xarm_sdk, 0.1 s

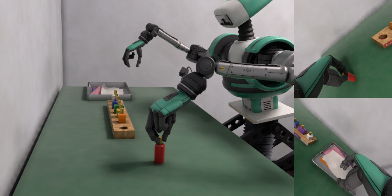R 543 -359 170, -1 0 -100, 98 20 -1, 32, tips 15 23 124, 23 70 125, 7 70 125, -10 40 66, -21 39 60. L 498 449 78, 1 2 -100, -99 -15 -1, 3, tips 16 -39 125, 24 -55 125, 7 -59 126, -10 -40 59, -21 -40 54. Base. Camera 618 1174 370, -10 -97 -24, -99 9 5
right.set_servo_cartesian([543.0, -359.0, 169.8, -179.7, -0.3, 101.6])
right.set_gripper_position(285)
right.move_thumb(15.1, 23.2, 124.2)
right.move_index(23.3, 70.5, 125.3)
right.move_middle(6.5, 70.4, 125.2)
right.move_ring(-9.6, 40.1, 65.7)
right.move_little(-21.4, 39.1, 59.6)
left.set_servo_cartesian([497.7, 449.0, 78.1, -179.3, 0.8, -81.1])
left.set_gripper_position(27)
left.move_thumb(15.7, -38.8, 124.7)
left.move_index(23.7, -54.6, 125.2)
left.move_middle(6.5, -59.1, 126.1)
left.move_ring(-9.5, -40.2, 59.4)
left.move_little(-21.5, -40.5, 54.1)
base.move(0.0, 0.0, 0.0)

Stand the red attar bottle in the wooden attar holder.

right.set_servo_cartesian([543.0, -359.2, 169.8, -179.7, -0.3, 101.6])
right.set_gripper_position(286)
right.move_thumb(15.3, 23.3, 124.3)
right.move_middle(6.5, 70.4, 125.1)
right.move_ring(-9.7, 40.2, 65.8)
right.move_little(-20.9, 39.1, 59.0)
left.set_servo_cartesian([499.7, 444.9, 90.7, -179.3, 0.8, -81.1])
left.set_gripper_position(0)
left.move_thumb(16.3, -47.9, 122.0)
left.move_index(23.0, -51.7, 124.3)
left.move_middle(5.5, -52.1, 123.1)
left.move_ring(-9.5, -41.2, 58.4)
left.move_little(-21.5, -41.5, 52.1)
base.move(0.0, 0.1, 0.0)
